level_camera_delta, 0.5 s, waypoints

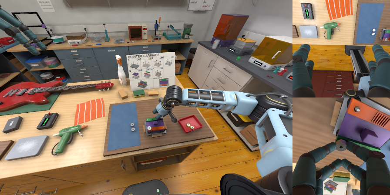R 84 496 349, -14 96 26, -87 0 -49, 14, tips 18 -15 131, 19 15 131, -19 6 127, -19 -5 127. L -372 97 282, 0 100 0, 98 0 17, 112, tips 19 66 131, 19 -66 131, -19 -66 131, -19 66 131. Base. Head -10 45. Camera 1448, 0 71 70, 100 0 0

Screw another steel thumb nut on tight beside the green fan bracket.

R496498498500472500503t500498500i500502500m500502500r500498500 L500500500
